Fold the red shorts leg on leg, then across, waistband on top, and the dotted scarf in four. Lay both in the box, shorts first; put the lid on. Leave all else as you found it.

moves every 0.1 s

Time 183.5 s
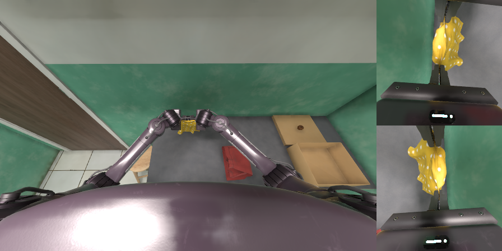C558 R517663358493585553500447585002e582615263 L489662358510584553500553415002e429619257 E500558

L500499499
hold
hold
hold
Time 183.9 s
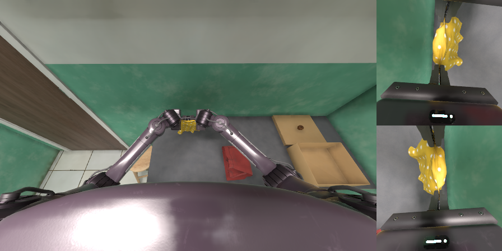C558 R518663358493585552500447585002e582615263 L489662358510584553500553415002e429619257 E500558

hold
hold
hold
hold
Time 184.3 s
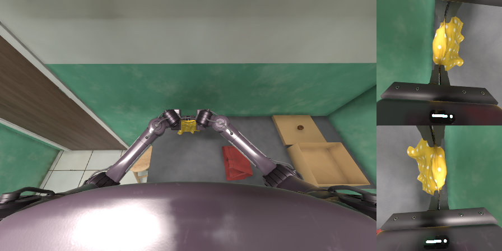C558 R518663358493585552500447585002e582615263 L489662358510584553500553415002e429619257 E500558

hold
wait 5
B500497500
B500491500
B500484500
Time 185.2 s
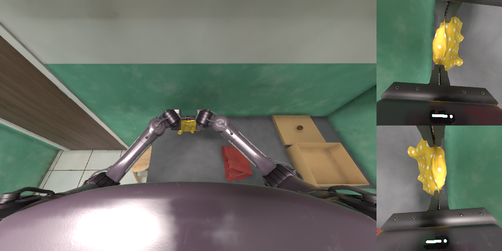C558 R518663358493585552500447585002e583615263 L490662358511584553500553415002e430619257 E500558

B500477500
B500471500
B500465500
B499459499
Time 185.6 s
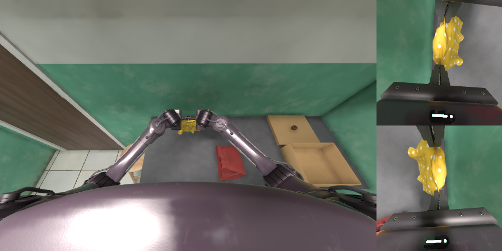C558 R518663358493585552500447585002e585615263 L490662358510584553500553415002e432619257 E500558

B499455499
B500451500
B500447500
B499443500
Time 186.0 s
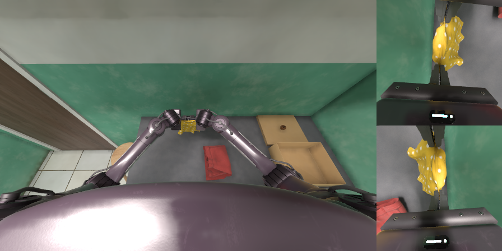C558 R518663358493585553500447585002e582615263 L489662358510584553500553415002e430619257 E500558

B499440500
B500438499
B500437499
B499436500
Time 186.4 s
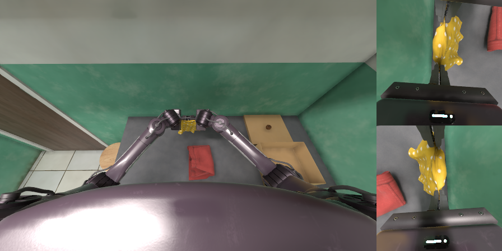C558 R518663358493585553500447585002e582615263 L489662358510584553500553415002e429619257 E500558

B499436500
B499436499
B499437499
B499439500
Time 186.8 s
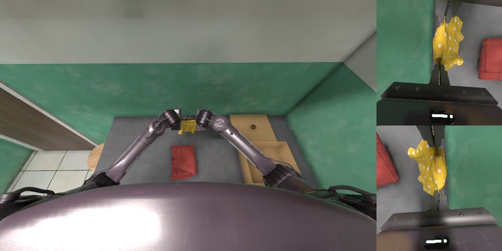C558 R517663358493585552500447585002e585615263 L489662358510584553500553415002e433619257 E500558

R500499499 B500441500
B500445500
B500449500
B499453500
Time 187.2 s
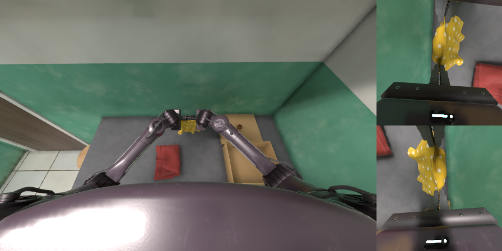C558 R517663358493585552500447585002e581615263 L489662358510585552500553415002e428619257 E500558

B499457499
B500462499
B500468500
B500475500
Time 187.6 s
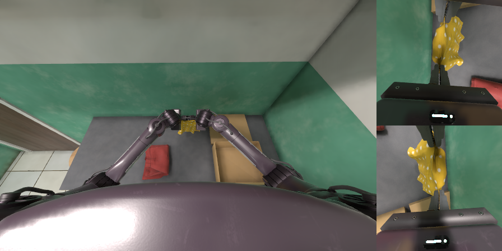C558 R517663358493585553500447585002e581615263 L489662358510584553500553415002e428619257 E500558

B500481500
B500487500
B500493500
hold
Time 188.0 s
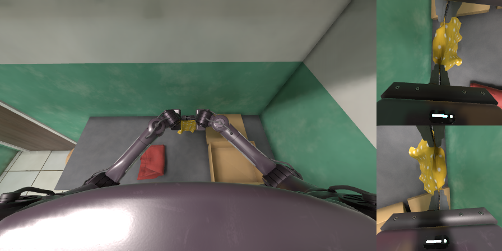C558 R517663358493585552500447585002e581615263 L489662358510585552500553415002e428619257 E500558

hold
hold
hold
hold
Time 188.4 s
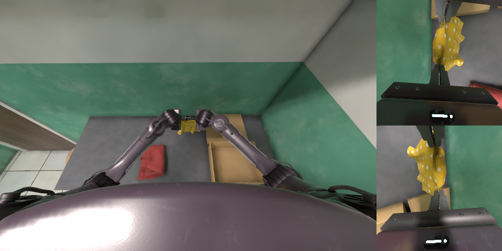C558 R518663358493585552500447585002e582615263 L489662358510584553500553415002e430619257 E500558

hold
hold
hold
hold
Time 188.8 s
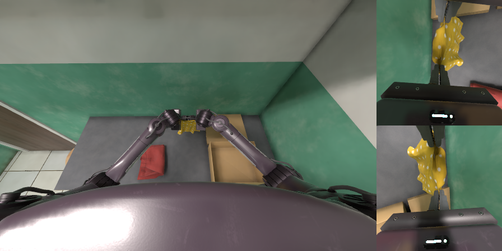C558 R518663358493585552500447585002e582615263 L489662358510584553500553415002e429619257 E500558

hold
hold
R500499499
hold
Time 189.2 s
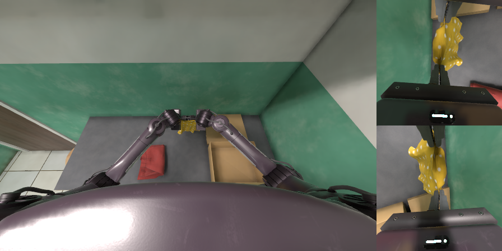C558 R518663358493585552500447585002e582615263 L489662358510584553500553415002e429619257 E500558

hold
R497501509 L496501509
R492503523 L491504523
R489505529 L489506529
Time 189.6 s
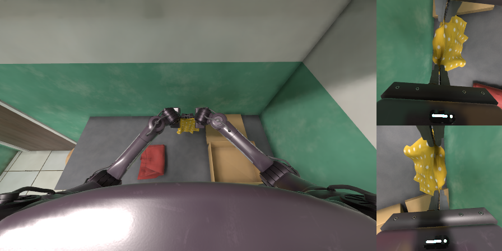C558 R516664363493585552500447585002e578614267 L487663363510584553500553415002e430618260 E500558

R490506527 L489506526
R492505522 L489505521
R493504516 L491505516
R494504512 L492505512
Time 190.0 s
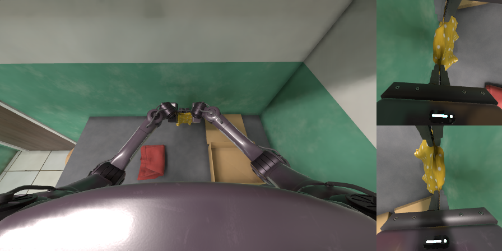C558 R512667373493585552500448585002e572611274 L483667373510585552500553415002e433616265 E500558

R496505509 L494505509501499500500
R497507506501499500500 L495507506
R499507504 L496507504
R500507499 L497506499
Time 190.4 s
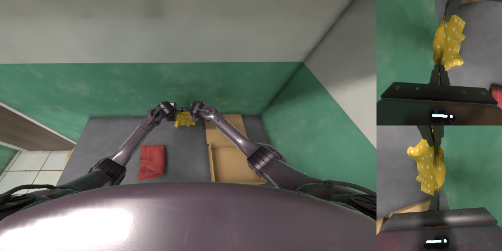C558 R510670377492585553500447585002e569610277 L481670377510584553500553415002e434615268 E500558

R501507493 L499507493
R501508487 L499508487
R501508483 L499507483
R502508480 L500508480
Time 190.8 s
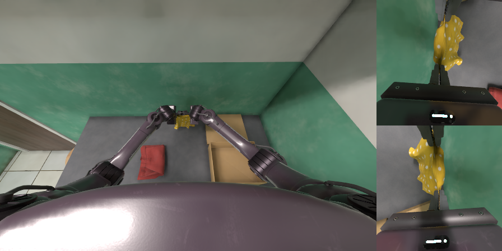C558 R510673372492584553500447585002e571611275 L481673372510584553500553415002e431616264 E500558

R502508479 L500508479
R502508480 L499508479
R502509480 L499508480499500500500
R501508480499500500500 L499508480
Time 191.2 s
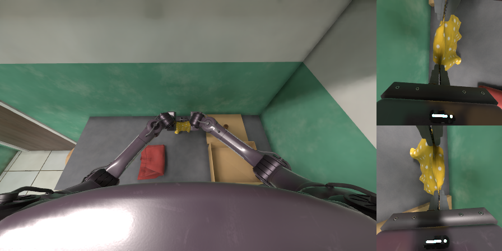C558 R510677364492584553500447585002e575613270 L481677364511584553500553415002e428618259 E500558

R502508479 L499508479
R502508478499500499500 L499508478
R502508477 L500508477499499501500
R502508477 L500508477
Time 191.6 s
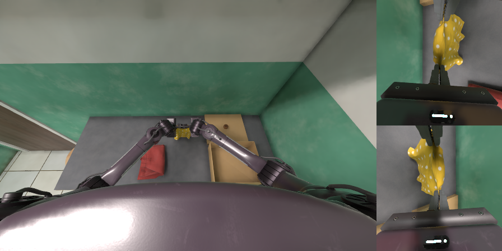C558 R510681355492585552499448585002e579614266 L481681355510585552500552415002e425618253 E500558

R501509475499501500500 L499508476499500500500
R501508475 L499507475
R501507474499500500500 L499507474
R502508473 L500508473e494500485
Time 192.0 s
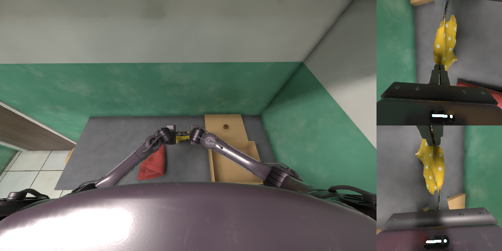C558 R510684345492586551500449586002e582615261 L481684345511585551500551414002e420618247 E500558

R502508473499500499500 L500508473499499501500e495500485
R502505480 L500505480e496500491
R501502491 L499502492e498500497
L499500499500500500500
